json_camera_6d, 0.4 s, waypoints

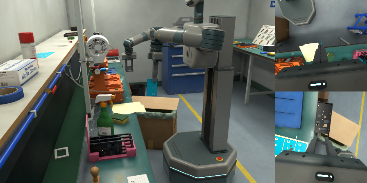R -75 -201 2257, 1 79 61, 100 -6 7, 35. L 98 -69 1425, -3 94 35, 14 35 -93, 0. Base. Camera 632, -3 -94 -33
{"right": {"position": [-0.075, -0.201, 2.257], "rotation": [-0.095, -0.604, 0.791, 0.995, -0.063, 0.071], "gripper": 0.035}, "left": {"position": [0.098, -0.069, 1.425], "rotation": [0.989, -0.018, 0.145, 0.142, 0.349, -0.926], "gripper": 0.000}, "base": [0.000, 0.000, 0.000]}

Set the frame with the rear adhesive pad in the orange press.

{"right": {"position": [-0.075, -0.201, 2.257], "rotation": [-0.095, -0.604, 0.792, 0.995, -0.063, 0.071], "gripper": 0.042}, "left": {"position": [0.098, -0.069, 1.425], "rotation": [0.989, -0.018, 0.145, 0.142, 0.348, -0.927], "gripper": 0.000}, "base": [-0.008, 0.003, -0.001]}
